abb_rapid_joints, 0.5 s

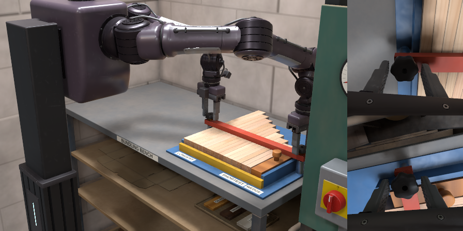R joints 98 56 -122 67 -68 14 20, 527 -471 94, -1 0 -100, -99 13 1, 50. L joints 90 -9 -110 55 -73 11 -30, 528 -70 95, -1 -1 -100, -9 -100 1, 50. Torso joints 814. Base. Camera -595 -1144 685, 61 70 -36, 75 -66 -1
T_ROB_R: MoveAbsJ [97.8,55.9,-121.8,66.8,-68.2,13.7,19.7], vmax, fine, tool0;
T_ROB_R: g_MoveTo 49.7;
T_ROB_L: MoveAbsJ [89.6,-8.6,-109.5,54.8,-73.3,11.1,-30.1], vmax, fine, tool0;
T_ROB_L: g_MoveTo 50.3;
Set_torso [813.6];
Set_base [0.0,0.0,0.0];

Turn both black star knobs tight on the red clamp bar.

T_ROB_R: MoveAbsJ [99.8,55.5,-125.5,67.8,-66.3,15.0,-45.2], vmax, fine, tool0;
T_ROB_L: MoveAbsJ [89.5,-8.1,-109.1,55.4,-73.2,10.3,36.6], vmax, fine, tool0;
Set_base [0.1,0.0,0.0];
